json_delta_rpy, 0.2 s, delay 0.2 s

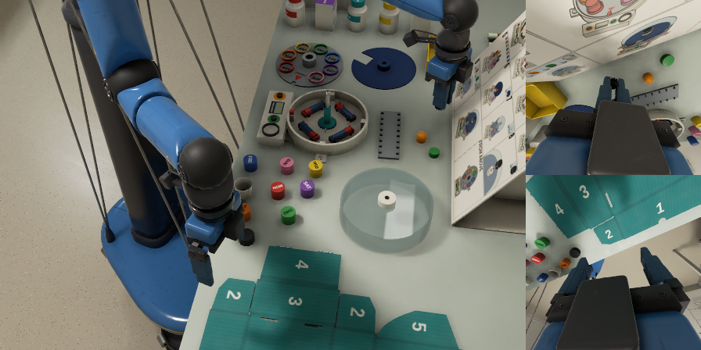R 412 -442 144, 0 0 -100, 0 -100 0, 94. L 616 159 58, 0 0 -100, -26 -97 0, 12. Base. Camera 830 -1006 1113, -33 58 -75, 89 45 -5

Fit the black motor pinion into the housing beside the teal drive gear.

{"left": {"position": {"x": -22.4, "y": -16.4, "z": 29.8}, "rotation": {"roll": 0.3, "pitch": 0.3, "yaw": -2.1}, "grip": 0.02}}
